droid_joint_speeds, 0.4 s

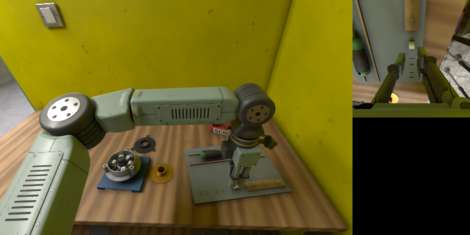R joints -28 107 87 100 73 90 -7, 689 -203 75, 0 0 -100, -91 -42 0, 24. Torso joints 608. Base. Camera 359 -165 511, 75 30 -58, 33 -94 -6

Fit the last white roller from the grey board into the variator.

[0.01, -0.04, 0.05, 0.02, 0.04, -0.04, 0.00, 0.80, 0.000, 0.000, 0.000, 0.000]
